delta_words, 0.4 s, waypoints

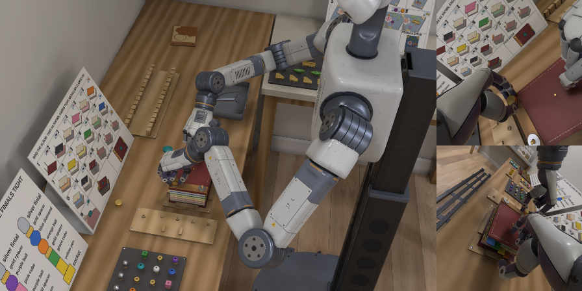R 17 1255 1383, -4 98 -17, -25 -18 -95, 41, tips 15 8 117, 15 86 118, 6 43 74, -10 40 66, -21 39 60. L -54 1236 1245, 0 100 -1, 96 -1 -28, 14, tips 17 -32 124, 24 -60 125, 6 -61 124, -10 -40 65, -22 -39 58. Base. Camera 1325, 4 66 75, 100 -6 0

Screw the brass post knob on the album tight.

R away 1 close 1t500500500i500500500m500500500r500500500l500500500 L left 1 up 2 tipaway 1 cw 4 close 14t500479492i498512496m499508497r500500496l501499497 B500500500
